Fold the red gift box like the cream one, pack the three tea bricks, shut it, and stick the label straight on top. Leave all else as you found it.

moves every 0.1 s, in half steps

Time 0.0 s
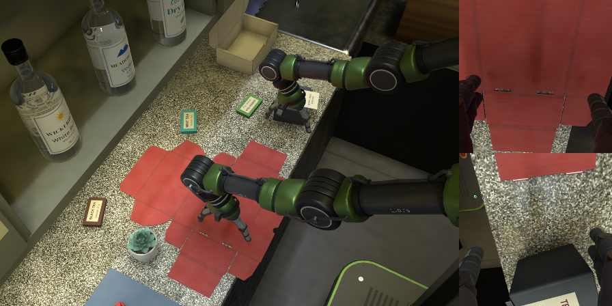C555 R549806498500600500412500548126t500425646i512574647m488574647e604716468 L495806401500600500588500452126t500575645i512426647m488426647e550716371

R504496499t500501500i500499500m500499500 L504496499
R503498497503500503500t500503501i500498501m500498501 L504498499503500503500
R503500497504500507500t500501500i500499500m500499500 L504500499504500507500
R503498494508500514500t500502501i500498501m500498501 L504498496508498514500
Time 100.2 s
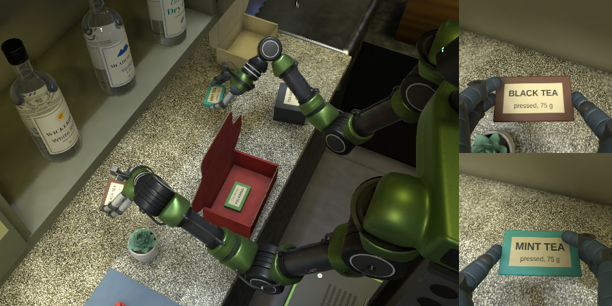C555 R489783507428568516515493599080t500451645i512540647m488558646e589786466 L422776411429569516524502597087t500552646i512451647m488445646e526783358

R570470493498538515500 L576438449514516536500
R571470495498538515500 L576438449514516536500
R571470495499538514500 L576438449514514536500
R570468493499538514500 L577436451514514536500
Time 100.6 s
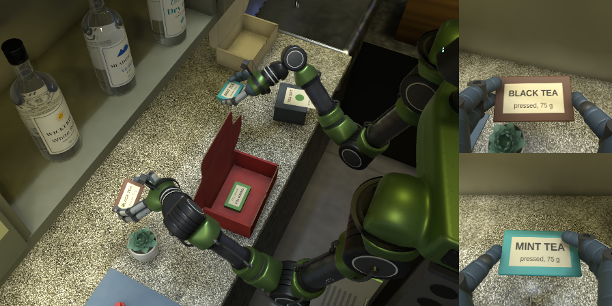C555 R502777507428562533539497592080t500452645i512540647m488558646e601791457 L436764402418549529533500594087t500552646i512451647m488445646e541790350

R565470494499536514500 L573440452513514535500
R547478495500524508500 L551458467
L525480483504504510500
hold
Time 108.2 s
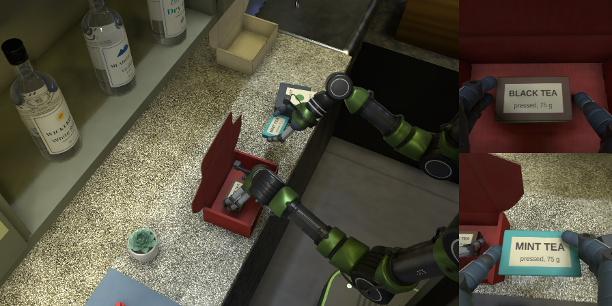C555 R535781473439574528533492594080t500451645i512540647m488558646e646764431 L505811434451585521548506587103t500560646i512442647m488438647e586760346

Lm500498500
Lm500501500
L501494499
L503474497
L503448494
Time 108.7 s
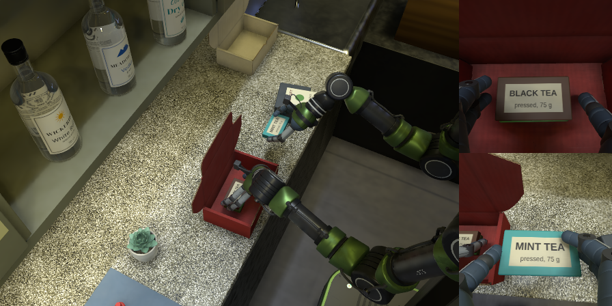C555 R535781473439574528533492594080t500451645i512540647m488558646e646764431 L505810434451585521548507587108t500563645i512439647m488438647e586760346

L505418487
L505402479501500501500i500499499
L503408470502496509500t500496501i500502500m500503501
L496430466505492514500t500497500i500502500m500504500
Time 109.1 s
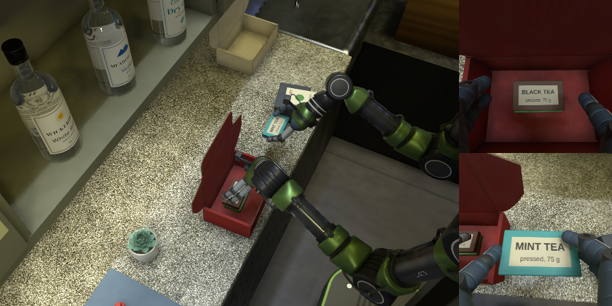C555 R535781473439574528533492594080t500451645i512540647m488558646e646764431 L505794431450584521548506588107t500562646i512439647m488438647e587761345

L487458463506486521500t500498500m500502500
L482476460509484527500t500495501i500504501m500504501
L478486458510482532500t500496500i500504500m500504500
L478488458510482534500
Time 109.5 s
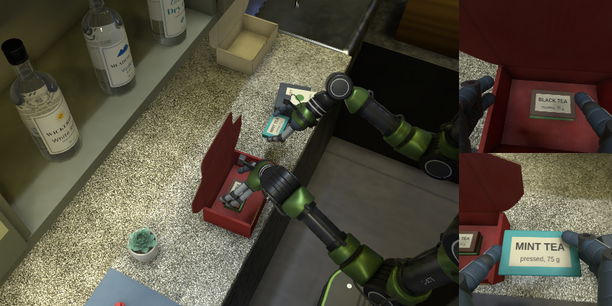C555 R535781473439574528533492594080t500451645i512540647m488558646e646764431 L503789425438576520540509591100t500558646i512441647m488442647e593762339

L478488458509482533500t500498499i500503499m500503499
R499498493 L478488458509482533500t500497499i500503499m500504499
R480504464 L476490459510482532500t500496500i500504500m500504500
R461508430 L476490459510484532500t500495500i500505500m500505500
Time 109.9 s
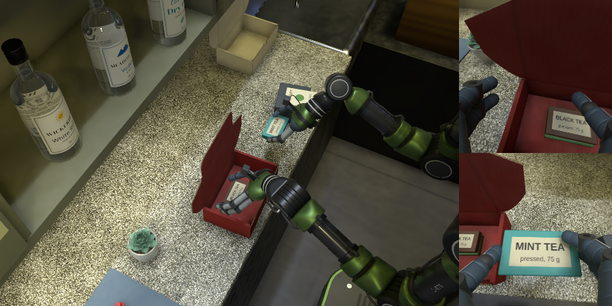C555 R534782471439574528533492594080t500451645i512540647m488558646e646764431 L497786417420558515525510596090t500554645i512446646m488448646e600763332

R446510406 L475490458510490529500t500495500i500506500m500505500
R442510398 L474492456508498523500t500495500i500505500m500505500
R441512397 L472492455505514512500t500495500i500505500m500505500
R442512398 L471492453504530502500t500497500i500502500m500502500
